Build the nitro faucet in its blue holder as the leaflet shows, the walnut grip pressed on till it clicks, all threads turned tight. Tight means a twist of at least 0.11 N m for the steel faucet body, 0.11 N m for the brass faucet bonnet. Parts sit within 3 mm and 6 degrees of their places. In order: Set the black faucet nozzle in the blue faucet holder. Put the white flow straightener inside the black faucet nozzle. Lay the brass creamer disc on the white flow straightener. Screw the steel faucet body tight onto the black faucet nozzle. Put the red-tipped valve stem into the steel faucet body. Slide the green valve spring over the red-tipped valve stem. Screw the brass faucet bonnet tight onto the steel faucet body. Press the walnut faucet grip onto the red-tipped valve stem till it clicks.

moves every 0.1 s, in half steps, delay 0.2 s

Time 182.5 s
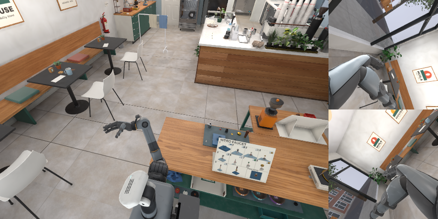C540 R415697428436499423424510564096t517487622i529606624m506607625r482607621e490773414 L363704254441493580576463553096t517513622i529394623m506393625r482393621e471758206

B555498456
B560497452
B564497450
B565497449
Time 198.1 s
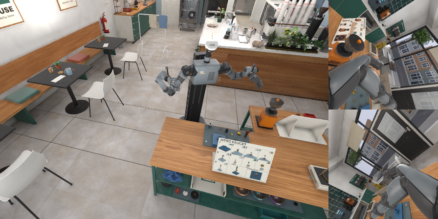C540 R535697567594499467467510406096t517487622i529606623m506607625r482607621e522773643 L715705578446493416423463552096t517513622i529394623m506393625r482393621e724758698

B525499469
R500498503 B523500473
B520500477
L502500501 B517500478
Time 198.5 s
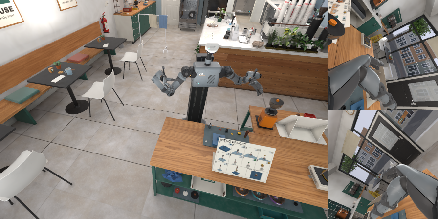C540 R523697565590499456456510411096t517487622i529606623m506607625r482607621e519773642 L703705555436493423430463561096t517513622i529394623m506393625r482393621e726758672

B515500480
B512500483
R500500500 B509500487
B507500489
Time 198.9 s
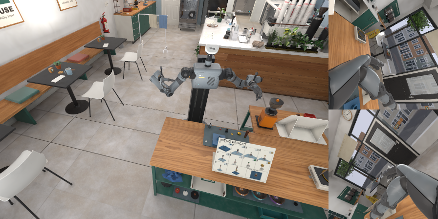C540 R516697563586499450450510414096t517487622i529606623m506607625r482607621e517773641 L695705541431493428434463566096t517513622i529394623m506393625r482393621e726758657

B504500493
L502500501
hold
hold
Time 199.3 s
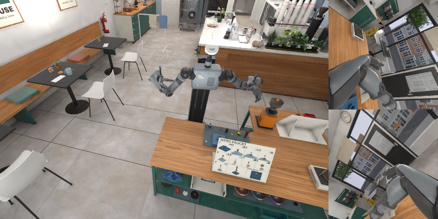C540 R512697562585499447448510415096t517487622i529606623m506607625r482607621e516773640 L691705536429493430436463568096t517513622i529394623m506393625r482393621e725758651

hold
hold
hold
hold
